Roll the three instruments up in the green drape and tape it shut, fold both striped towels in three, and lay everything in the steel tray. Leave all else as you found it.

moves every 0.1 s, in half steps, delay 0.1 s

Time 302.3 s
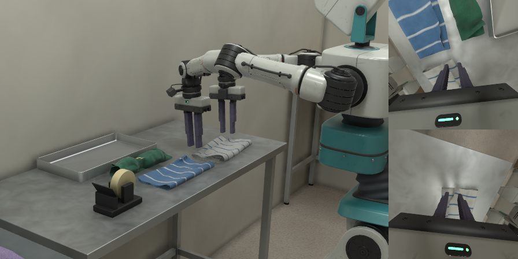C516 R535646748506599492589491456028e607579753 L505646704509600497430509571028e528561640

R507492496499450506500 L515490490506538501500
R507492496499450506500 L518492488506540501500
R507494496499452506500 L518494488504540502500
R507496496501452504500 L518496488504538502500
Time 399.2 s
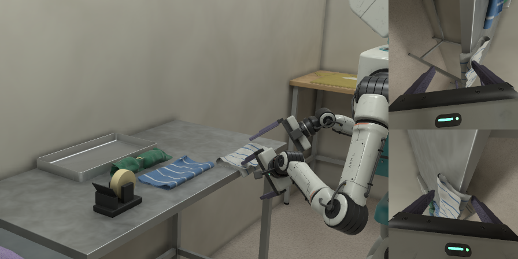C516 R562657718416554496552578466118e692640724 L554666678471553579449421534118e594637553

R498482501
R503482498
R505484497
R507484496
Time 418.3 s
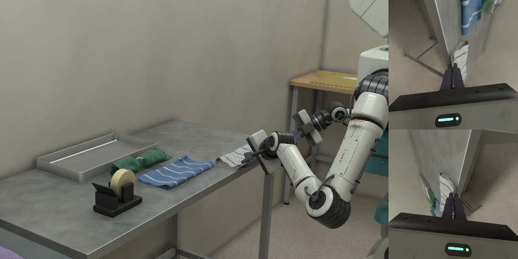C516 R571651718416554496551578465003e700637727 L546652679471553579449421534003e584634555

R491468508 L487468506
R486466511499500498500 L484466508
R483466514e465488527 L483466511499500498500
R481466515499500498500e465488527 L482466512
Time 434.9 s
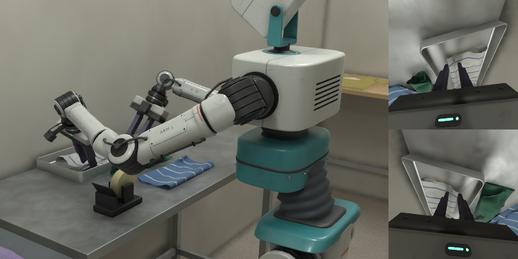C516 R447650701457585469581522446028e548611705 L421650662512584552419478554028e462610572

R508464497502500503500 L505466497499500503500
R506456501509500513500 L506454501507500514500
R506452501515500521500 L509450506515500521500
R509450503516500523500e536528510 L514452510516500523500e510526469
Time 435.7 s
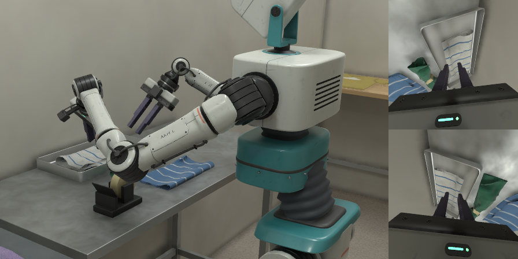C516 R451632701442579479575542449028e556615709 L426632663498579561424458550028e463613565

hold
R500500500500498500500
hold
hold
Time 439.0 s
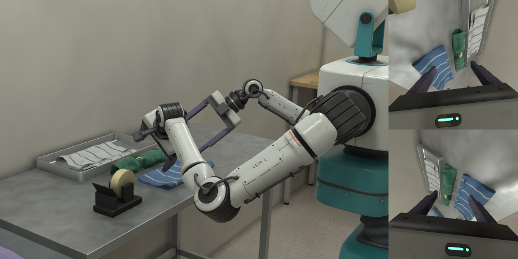C516 R498634682422562492560569460109e616623679 L473634643478563575440431541110e516621531

R501528502511500517500 L500528500511500517500
R503528501509500513500 L502528499508500512500
R502520499 L502522499504500507500
R499514498 L500514500
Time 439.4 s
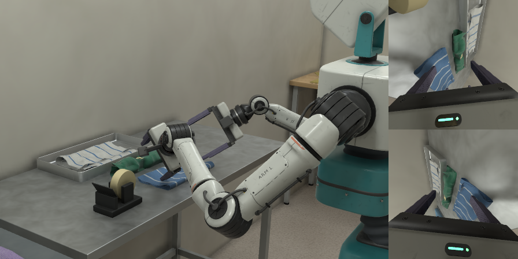C516 R498640682416553496551579466110e625629676 L473640643472554579448422535110e522627525

R499510498 L498510501
R500508500 L500506500
L500504500
hold
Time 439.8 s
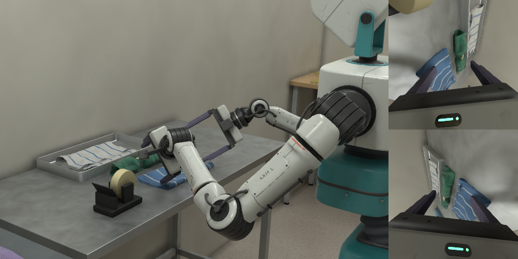C516 R498641682415553496551579466109e625630675 L473641643471553580449421534109e523628525

L500504500
hold
R500504500
R505504497 L505504497
R510504493 L510504493
R517504489 L517504489
R522504486 L521504484
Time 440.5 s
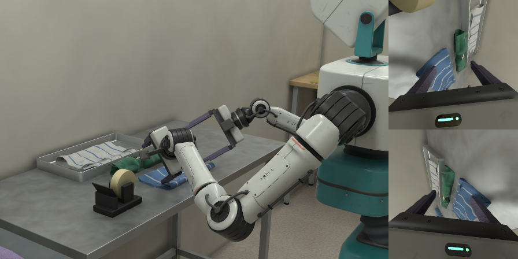C516 R499641681415553496551579466109e626631675 L474641642471553580449421534109e524629524

R523504484 L522504483
R523504484500500500500 L523504484
R522504486 L522504486
R520504487 L520504487
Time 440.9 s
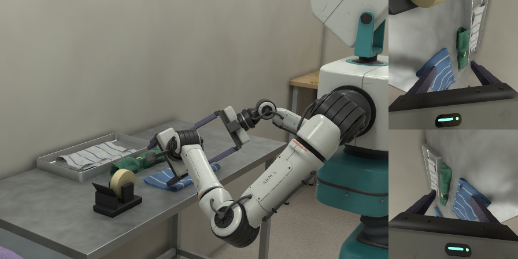C516 R504641678415553496551579466109e631632674 L479641639471553580449421534109e526630520

R515504490 L515504490
R510504493 L510504493
R505504497 L505504497
hold
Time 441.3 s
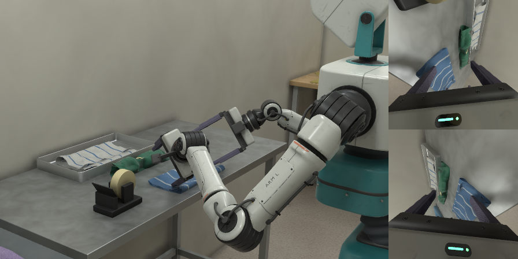C516 R507641676415553496551579466109e634633673 L482641637471553580449421534109e527631517

R502504499
hold
L502504499
R505504497 L505504497
R512504492 L510502493
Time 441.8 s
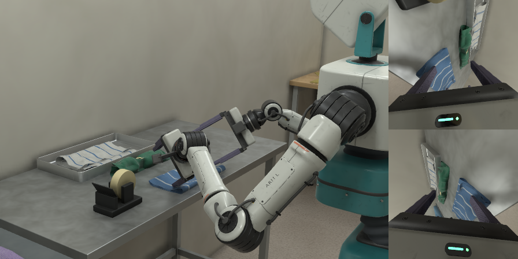C516 R507641675415553496551579466109e634633673 L482641637471553580449421534109e528631517

R518504488 L516502487
R522504486 L521504484
R523504484 L523504484
R525504483 L522502486
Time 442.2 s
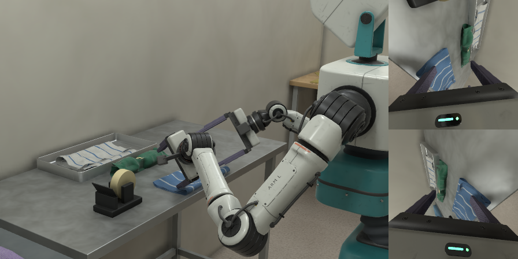C516 R511641673415553496550579466109e637634673 L486641634471553580449421534109e529632515

R525504483 L522502486e508500480
R523504484 L523502484e507500478
R523504484 L523502484500500500500
R523502484 L522502486
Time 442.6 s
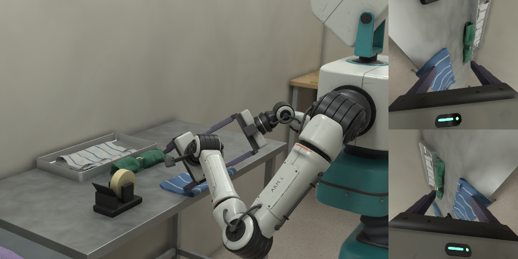C516 R516641669415553496551579466109e642635671 L491641630471553580449421534109e531633511

R523504484 L520502487
R520504487 L518502488
R515502490 L513502491
R510502493 L508502494
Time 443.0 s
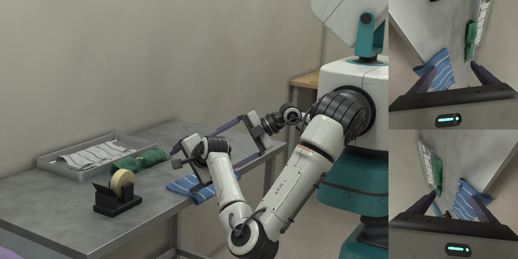C516 R521641666415553497551579466109e647636670 L496641628471553580449421534109e534634507

R505504497e506496506 L505502497
hold
hold
hold
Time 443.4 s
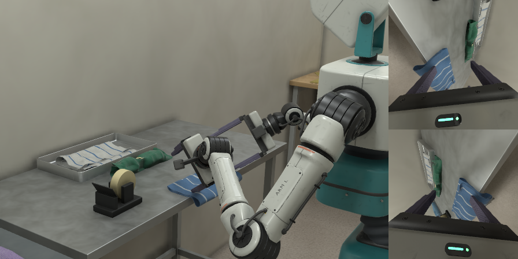C516 R522641666415553496551579466109e648636670 L497641627471553580449421534109e535634506

hold
hold
hold
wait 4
R503494498
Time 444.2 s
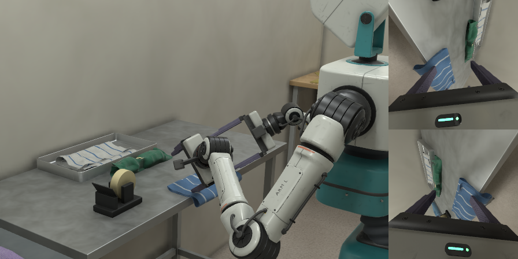C516 R522641666415553496551579466109e648636671 L496641627471553580449421534109e535634506

R510484493
R523476484
R537478476 L500502500
R545492470
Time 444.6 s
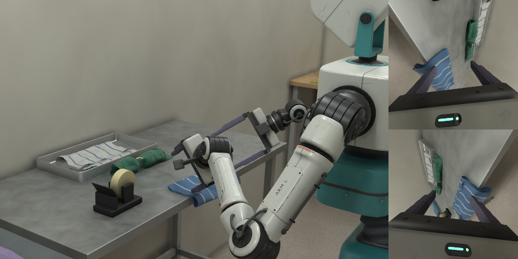C516 R526638663415553496551579466110e649636671 L496641627471553580449421534109e535634506

R545510470
R536534474
R522552483e546502479
R512562489e537500480
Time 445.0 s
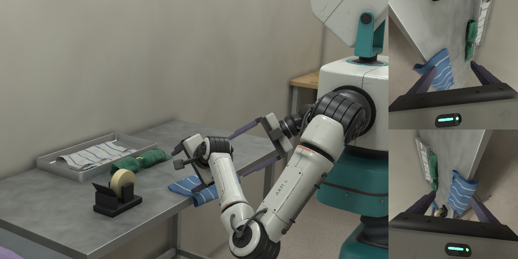C516 R535642657415553496551579466110e659636666 L497641627471553580449421534109e535634506

R503564498e526502481
R492558506e510504486
R482548512e492506496
R472532519e477504506
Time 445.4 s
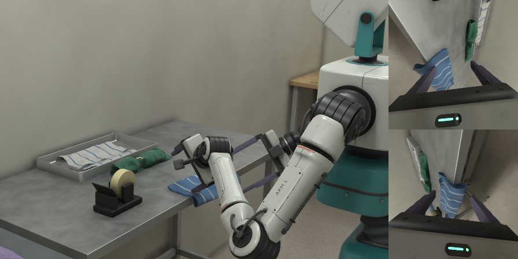C516 R534655657415553496551579466110e665637663 L497641627471553580449421534109e535634506

R465514523
R465504523
R468500521
R474492519
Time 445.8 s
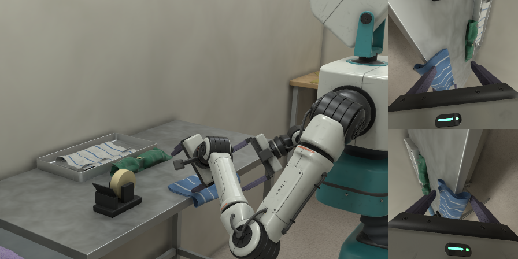C516 R527658662415553496551579466110e659638664 L497641627471553580449421534109e535634506

R483486514
R492482506
R502482499
R507480496
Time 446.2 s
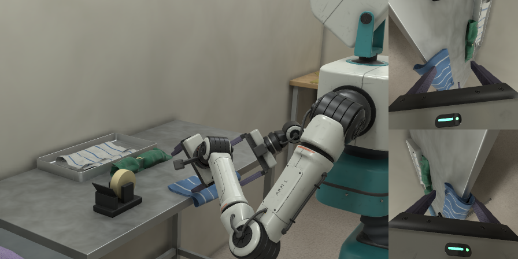C516 R524655664415553496551579466110e654638666 L497641627471553580449421534109e535634506

R510482493
R508482494
R505482497e501494509
R503478498
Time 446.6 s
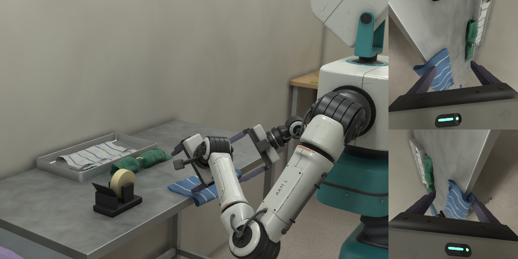C516 R526651663415553496551579466110e655637666 L497641627471553580449421534109e535634506

R500476500
R498478501
R497480502
R498484501
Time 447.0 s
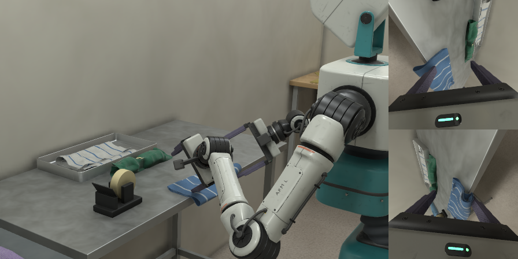C516 R526646663415553496551579466110e654636668 L497641627471553580449421534109e535634506

R500490500
hold
R498498501
hold
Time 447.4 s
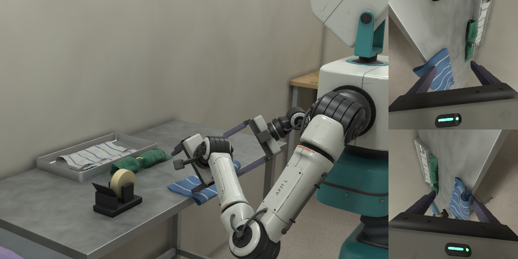C516 R526644663415553496551579466110e653636669 L497641627471553580449421534109e535634506

hold
R505504497
R510510493
R512516492
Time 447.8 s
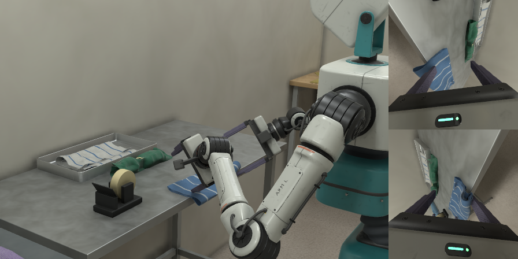C516 R527645663415553496551579466110e653636669 L497641627471553580449421534109e535634506

R510524493
R508528494
R505530497
R502530499e509502496
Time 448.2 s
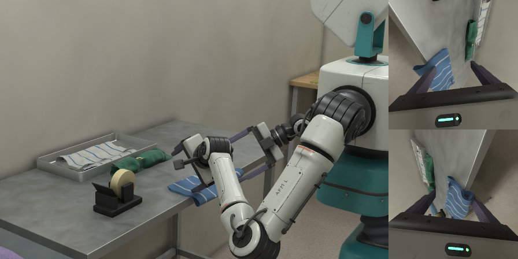C516 R529650661415553496551579466110e657637666 L497641627471553580449421534109e535634506

R497530499e506500498
R495530503
R493528504
R490524507
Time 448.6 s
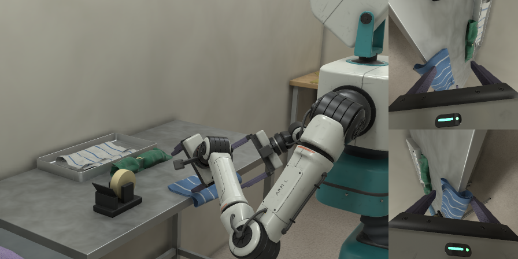C516 R528657662415553496551579466110e658637665 L497641627471553580449421534109e535634506

R487518509
R487510509
R490506507
R495502503
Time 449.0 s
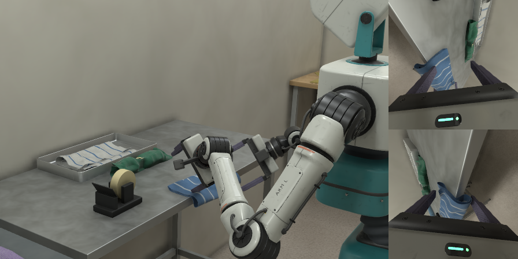C516 R525660663415553496551579466110e657638665 L497641627471553580449421534109e535634506

hold
hold
hold
R493500504
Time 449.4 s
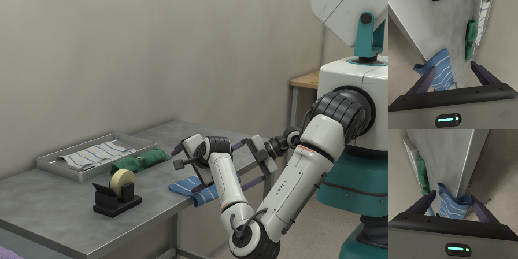C516 R525660663415553496551579466110e656638665 L497641627471553580449421534109e535634506

R488500508
R490498507
R493498504
R497496502
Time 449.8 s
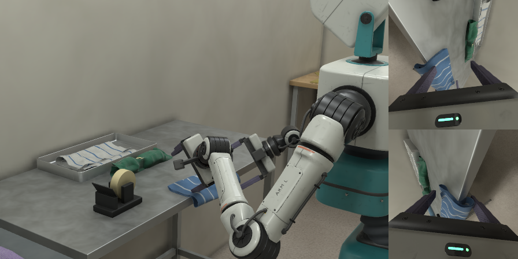C516 R523660665415553496551579466110e654638666 L497641627471553580449421534109e535634506

R500492500
R505490497
R510490493
R512488492
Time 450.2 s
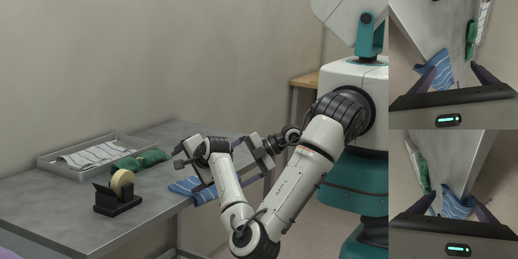C516 R524658664415553496551579466110e654638666 L497641627471553580449421534109e535634506

R513488491
R512486492
R510484493e507494507
R508482494
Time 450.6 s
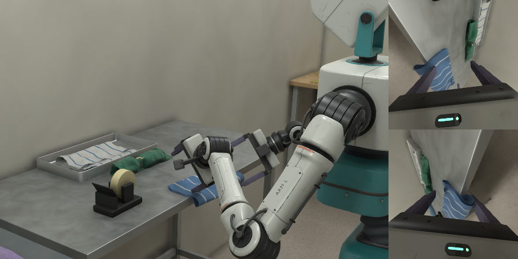C516 R526655663415553496551579466110e656638665 L497641627471553580449421534109e535634506

R507480496
R505478497
R503478498
R502478499
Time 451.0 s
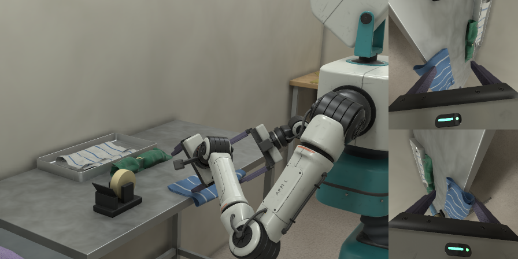C516 R528650662415553496551579466110e657637667 L497641627471553580449421534109e535634506

R500478500
R498480501
R497484502
R497488502
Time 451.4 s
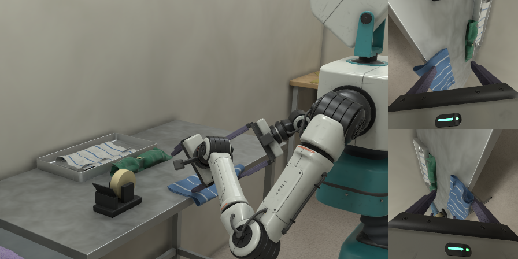C516 R528646662415553496551579466110e655636668 L497641627471553580449421534109e535634506

R496490501
hold
R498500501
hold
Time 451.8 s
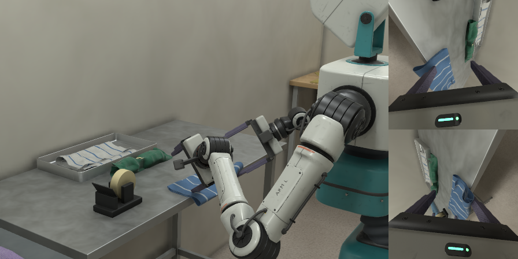C516 R527644662415553496551579466110e654636668 L497641627471553580449421534109e535634506

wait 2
R502502499500500500491
R503504498
R503506498
R505506497
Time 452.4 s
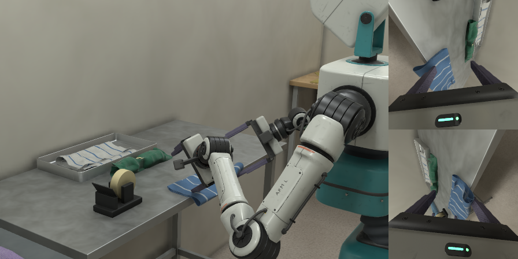C516 R528645662415553496551579466110e654636668 L497641627471553580449421534109e535634506

R505506497
R505506497500500500491
R505508497
R505508497500500500491
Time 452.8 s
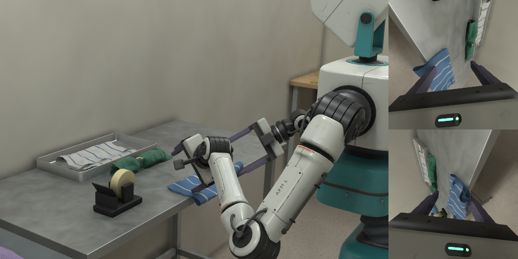C516 R529646661415553496551579466092e656637667 L497641627471553580449421534109e535634506

R505508497
R505508497500500500491
R505508497
R505506497500500500491e507498503
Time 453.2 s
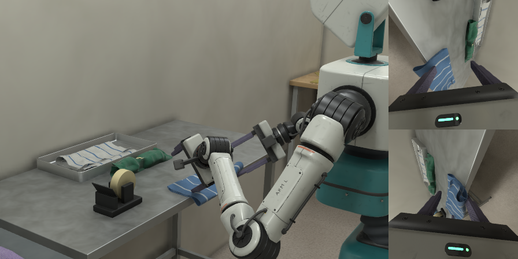C516 R530648660415553496551579466074e658637666 L497641627471553580449421534109e535634506

R505506497e507498503
R505508497500500500491e506500498
R505508497e505498497
R505508497500500500491
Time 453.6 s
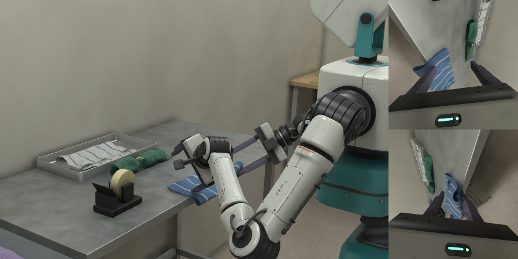C516 R531649660415553496551579466056e660637666 L497641627471553580449421534109e535634506

R505508497
R503508498499500498491
R503508498
R505508497500500500491
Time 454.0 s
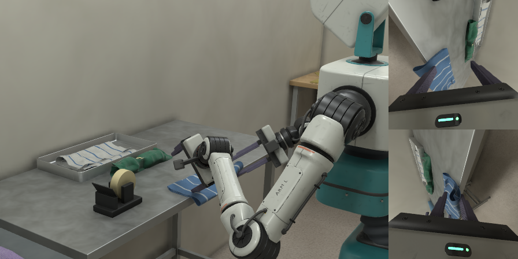C516 R532651659415553496551579466038e661637665 L497641627471553580449421534109e535634506

R505508497
R505508497500500500491
R505508497
R503506498500500500491
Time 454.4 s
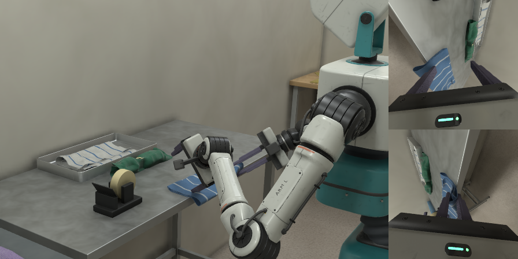C516 R533653658415553496551579466020e663637664 L497641627471553580449421534109e535634506

R502504499
R502502499500500500495
hold
R500502500500500500497
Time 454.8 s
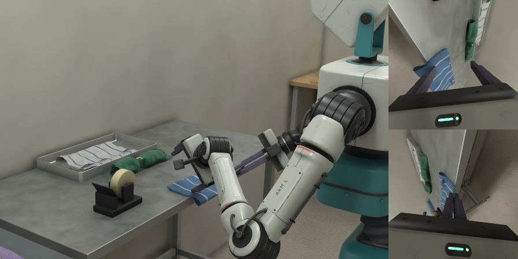C516 R534653658415553496551579466005e663637664 L497641627471553580449421534109e535634506

hold
hold
L502494499
L508484494
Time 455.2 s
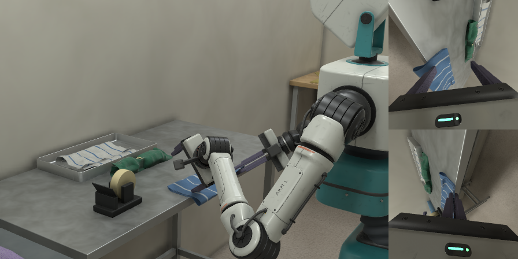C516 R534653658415553496550579466004e664637664 L497641627471553580449421534109e535634506

L522476486
L537474476e506496477
L547488469e517498467
L548508468e529502461
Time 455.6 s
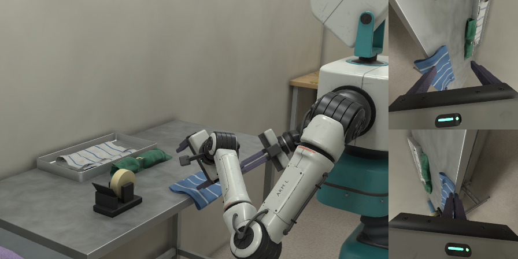C516 R534653658415552496550579466004e664637664 L501637624471553580449421534110e535633504

R500502500 L541528475e537504461
L529548483
L516560492
L505566497
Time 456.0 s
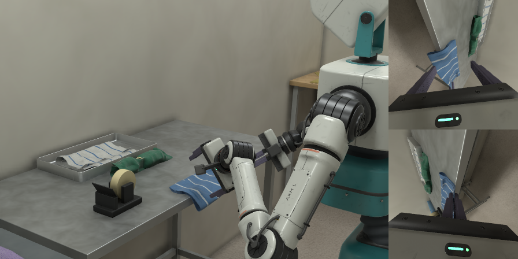C516 R534653658415553496550579466004e664637664 L510641618471553580449421534110e543634495

L495560503
L485552510e504504502
L473540518e489502512
L465526523e481502522
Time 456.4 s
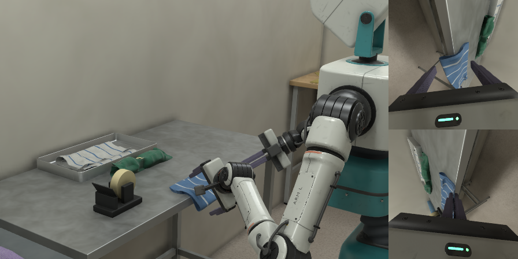C516 R534653658415553496550579466004e664637664 L510656618471553580449421534110e548636494

L463512524
L465506523
L470502520
L477498516
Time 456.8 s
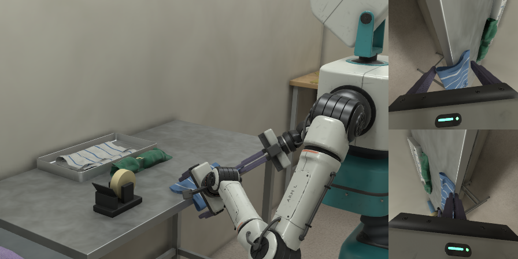C516 R534653658415553496551579466004e664637663 L503660623471553580449421534110e543636499

L482498509
L488498508
hold
hold
